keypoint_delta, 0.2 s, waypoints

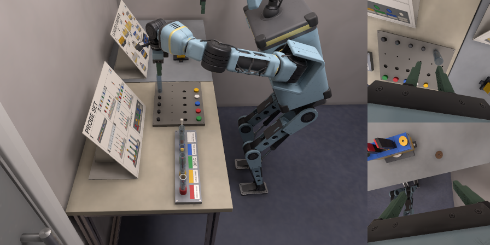R 109 717 1680, 0 100 0, -2 0 100, 110. L -114 784 1136, 0 100 0, -3 0 100, 35. Base. Camera 935, 0 70 71, 100 0 0

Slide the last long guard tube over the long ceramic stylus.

R500500500500500500500500500 L493519524499499501499499501 B500500500
